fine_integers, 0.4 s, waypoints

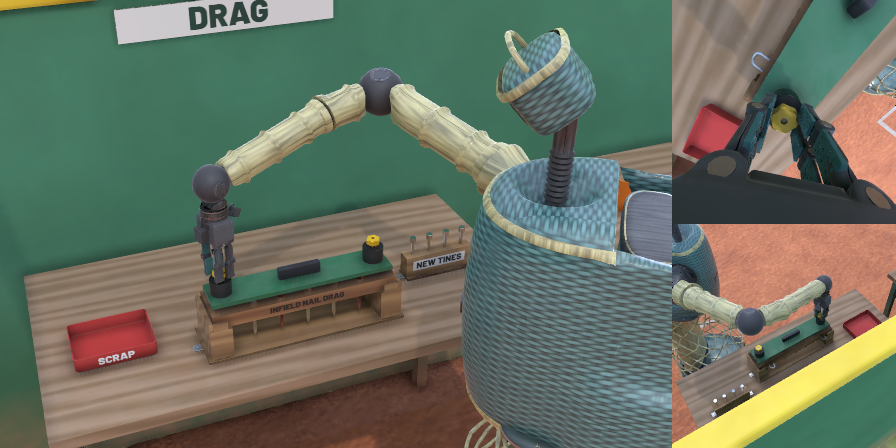R 800 -129 979, 0 0 -100, -84 55 0, 32. Camera 27 1431 2116, 25 -82 -51, -96 -29 0
80033,-12915,97883,14917,-27614,48,3151

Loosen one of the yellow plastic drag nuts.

80050,-12965,97854,24561,-19568,-161,2177
